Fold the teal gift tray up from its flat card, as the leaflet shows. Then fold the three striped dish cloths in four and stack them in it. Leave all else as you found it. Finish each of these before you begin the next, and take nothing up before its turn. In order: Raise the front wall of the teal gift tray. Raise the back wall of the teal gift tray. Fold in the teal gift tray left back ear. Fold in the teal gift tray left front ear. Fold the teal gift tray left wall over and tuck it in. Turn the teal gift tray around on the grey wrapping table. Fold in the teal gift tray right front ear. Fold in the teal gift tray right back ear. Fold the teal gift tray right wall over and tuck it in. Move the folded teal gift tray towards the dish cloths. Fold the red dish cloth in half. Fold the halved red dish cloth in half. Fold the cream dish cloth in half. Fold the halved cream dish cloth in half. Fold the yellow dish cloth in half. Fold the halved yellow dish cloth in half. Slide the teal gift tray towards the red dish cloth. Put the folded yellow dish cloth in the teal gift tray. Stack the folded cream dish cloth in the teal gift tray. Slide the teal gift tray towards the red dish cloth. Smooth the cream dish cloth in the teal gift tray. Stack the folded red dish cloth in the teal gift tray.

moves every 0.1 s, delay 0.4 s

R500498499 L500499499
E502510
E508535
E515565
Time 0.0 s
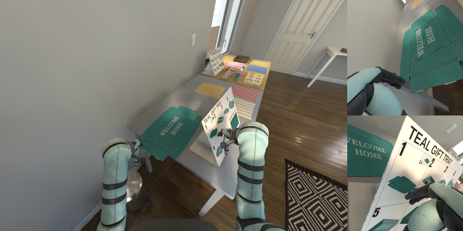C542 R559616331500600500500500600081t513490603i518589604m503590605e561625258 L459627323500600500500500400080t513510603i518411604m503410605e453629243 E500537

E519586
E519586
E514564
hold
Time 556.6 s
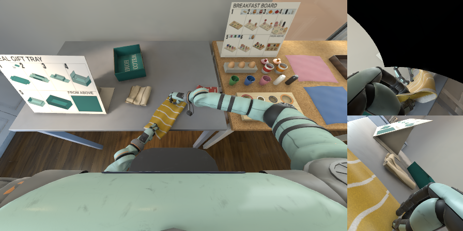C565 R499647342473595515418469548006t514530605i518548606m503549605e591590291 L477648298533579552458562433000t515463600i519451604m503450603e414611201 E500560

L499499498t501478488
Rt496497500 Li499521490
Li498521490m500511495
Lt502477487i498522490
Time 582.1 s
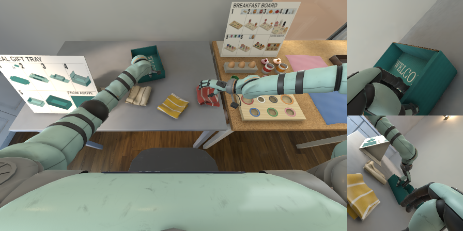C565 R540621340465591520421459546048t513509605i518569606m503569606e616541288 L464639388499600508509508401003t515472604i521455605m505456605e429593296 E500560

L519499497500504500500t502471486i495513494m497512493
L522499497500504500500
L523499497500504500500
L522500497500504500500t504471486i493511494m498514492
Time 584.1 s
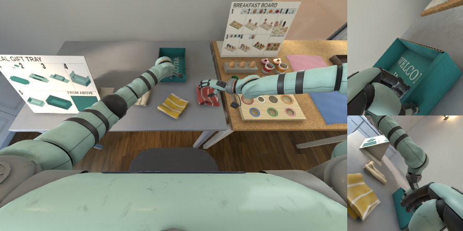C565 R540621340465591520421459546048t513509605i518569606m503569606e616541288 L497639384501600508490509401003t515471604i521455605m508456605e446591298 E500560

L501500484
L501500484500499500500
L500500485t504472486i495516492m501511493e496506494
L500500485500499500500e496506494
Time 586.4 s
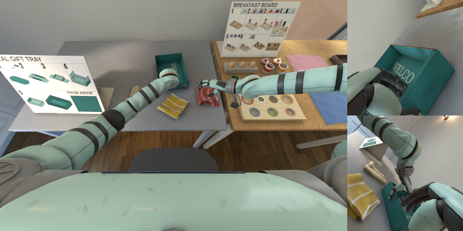C565 R540621340464591520421459546048t513509605i518569606m503569606e616541288 L500639368500600509492509401027t515482604i519442606m502443605e442601290 E500560

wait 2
L499496498
L499488498
L499479498
L499474497e496493507
L499475497e493489510
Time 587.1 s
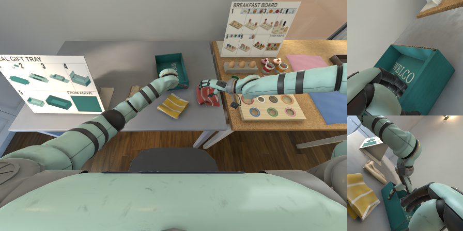C565 R540621340464591520421459546048t513509605i518569606m503569606e616541288 L500639367500600509492509401030t513482604i518439606m503440605e442601290 E500560

L499485498e496492507
L499494499
hold
hold
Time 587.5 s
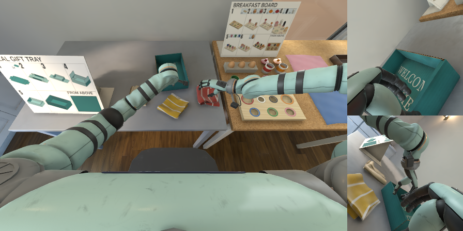C565 R540621340464591520421459546048t513509605i518569606m503569606e616541288 L500630367500600510492510401030t513482604i518439606m503440605e440598292 E500560

L497496486505503499500
L495494474510507498500
L494493469511509497500
L495493468510509498500
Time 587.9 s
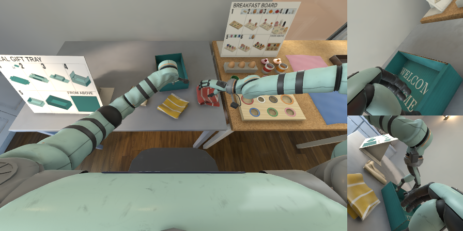C565 R540621340464591520421459546048t513509605i518569606m503569606e616541288 L500628367500600510492510401030t513482604i518439606m503440605e440598293 E500560

L495494469510509498500e472509482
L495496469510509497500e471506482
L494501469510508497500e472507479
L493506470509507497500e474507476
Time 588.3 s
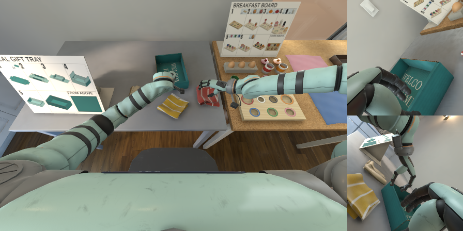C565 R540621340464591520421459546048t513509605i518569606m503569606e616541288 L499626357505597523483523404030t513482604i518439606m503440605e432603287 E500560

L492508470509506496500e475506475
L492509470509506496500
L492510470509506496500
L492509470509506496500
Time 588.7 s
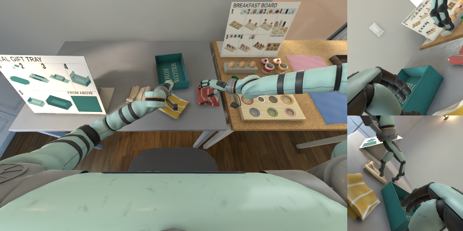C565 R540621340464591520421459546048t513509605i518569606m503569606e616541288 L497626344512592537472539412030t513482604i518439606m503440605e419607278 E500560

L492509470509507496500
L493509472508506497500e482499474
L495511481506504498500e489500481
L497513490504503498500e496502486
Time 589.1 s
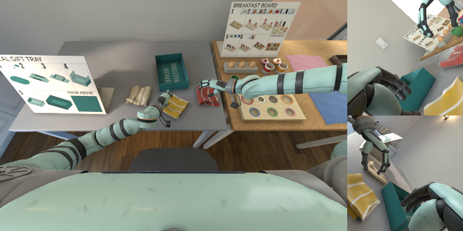C565 R540621340464591520421459546048t513509605i518569606m503569606e616541288 L494630332521585548467552421030t513482604i518439606m503440605e409610266 E500560

L498514494503502498500e499503489
L498513495503501498500e500503490
L498507497
L499501498
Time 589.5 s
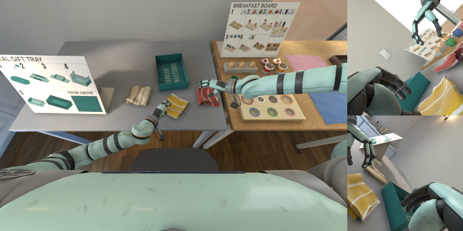C565 R540621341465591520421459546048t513509605i518569606m503569606e616541288 L492635322529579555464562430030t513482604i518439606m503440605e402611253 E500560

hold
hold
hold
hold
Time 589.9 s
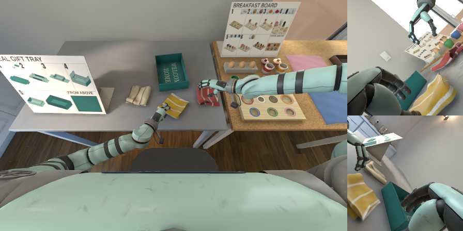C565 R540621340465591520421459546048t513509605i518569606m503569606e616541288 L491639321531577557464564432030t513482604i518439606m503440605e402611250 E500560

L500499500
hold
L499498500
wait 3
L500503501496500502500
L500508504492500505500
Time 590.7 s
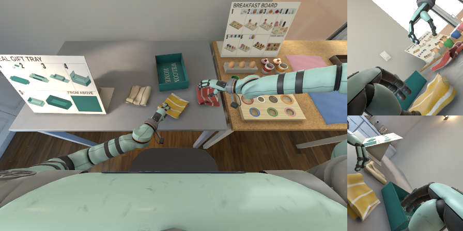C565 R540621340465591520421459546048t513509605i518569606m503569606e616541288 L491639321531577557464564432030t513482604i518439606m503440605e402611250 E500560

L501509505491500506500
L501508505491500505500
L501506504494500503500
L501503502
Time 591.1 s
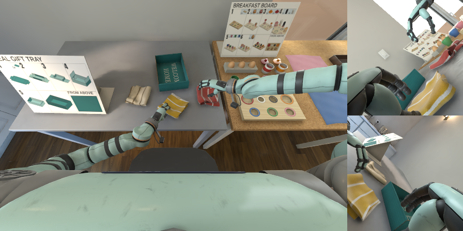C565 R540621341465591520421459546048t513509605i518569606m503569606e616541288 L491641322528581552462559429030t513482604i518439606m503440605e402611253 E500560

L501502502
L501502502t500498500i500502499m500502500
L500501501t500494499i500505499m500501500
L499500500t500498500i500503500m500501500
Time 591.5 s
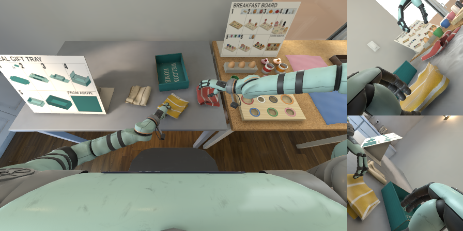C565 R540621340465591520421459546048t513509605i518569606m503569606e616541288 L492645324524586545460550424030t513482604i518439606m503440605e403610258 E500560

L499500499t500496500i500502500m500501500
Lt501488497i500507498m500505499
L500500498t500497500i500503500m500504500
Lt500498501i500503501m500504501
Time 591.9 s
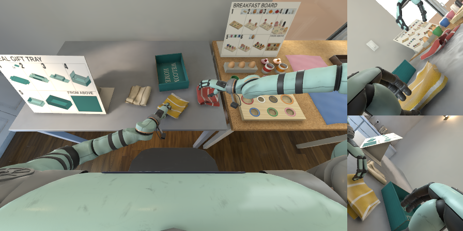C565 R540621340465591520421459546048t513509605i518569606m503569606e616541288 L492646325524586545460550424024t513478604i518443605m503441605e404610258 E500560

L499500499m500503501
L499500499t500495499i500504499m500502500
Lt502480493i499513495m500508497
L500500498t503470485i499520491m501511495
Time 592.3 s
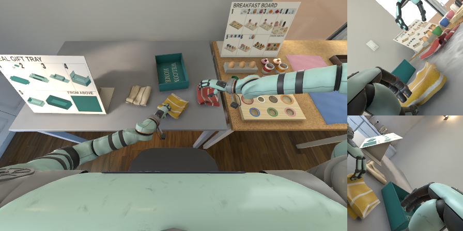C565 R540621340465591520421459546048t513509605i518569606m503569606e616541288 L492646325523586545460550424015t513473603i518446605m503444605e404610258 E500560

Lt504473486i499519492m501510496
L499500499t503477487
L499500499m500507497
Lt504476487i499518492m500507497
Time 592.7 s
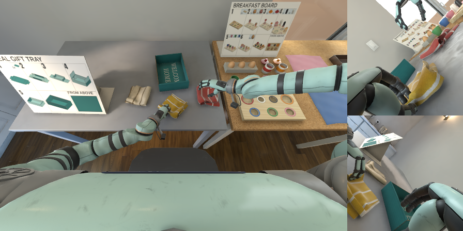C565 R540621340465591520421459546048t513509605i518569606m503569606e616541288 L492647324523586545460550424002t513465602i518452603m503450604e404610258 E500560

hold
L499500499t504475486i499519491m500508497
hold
hold
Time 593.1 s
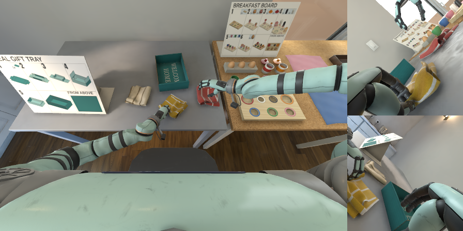C565 R540621340465591520421459546048t513509605i518569606m503569606e616541288 L492647324524586545460551424000t513465602i517452604m504453603e404611257 E500560

Lt503474485i497519491m500508496
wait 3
L500493500
L500487500501500500500
L500485500502501499500m500508496
L500485500502501499500e496496505
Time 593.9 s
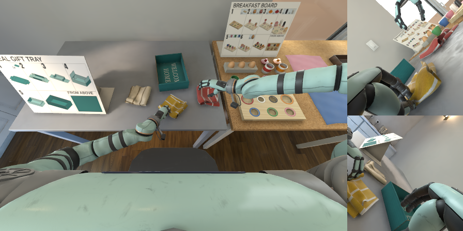C565 R540621340465591520421459546048t513509605i518569606m503569606e616541288 L492647324524586545460551424000t514465602i518452605m504454604e404611257 E500560

L500484501502499499500e498497505
L501482502503498498500t503473485i498520490
L502482502503499498500
L502482502503499499500
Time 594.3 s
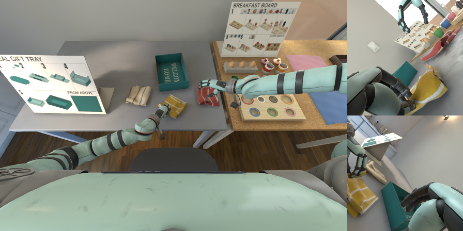C565 R540621340465591520421459546048t513509605i518569606m503569606e616541288 L492643324524586546459552425000t514465602i518453605m504454604e403610258 E500560

L501482503503498499500
L501483502503498499500m501509496
L500490500502499499500
hold
